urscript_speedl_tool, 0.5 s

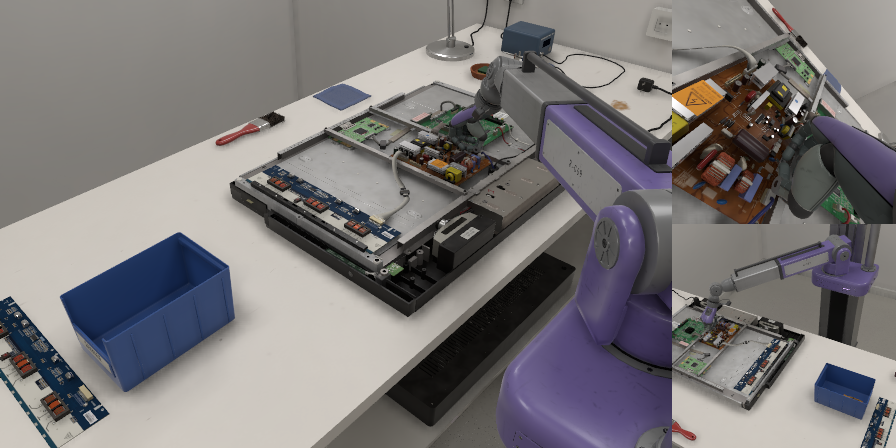R 301 733 1270, 19 98 -7, -67 18 72, 0, tips 17 39 104, 19 58 104, 6 36 87, -8 31 78, -18 32 70. Camera 1596, -1 59 80, 100 2 0

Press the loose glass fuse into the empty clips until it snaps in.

speedl(in_tool([0.001, 0.000, 0.006, 0.00, 0.00, 0.00]), a=5)
rq_move(255)
set_thumb([0.000, 0.000, 0.000])
set_index([0.000, 0.000, 0.000])
set_middle([0.000, 0.000, 0.000])
set_ring([0.000, 0.000, 0.000])
set_little([0.000, 0.000, 0.000])
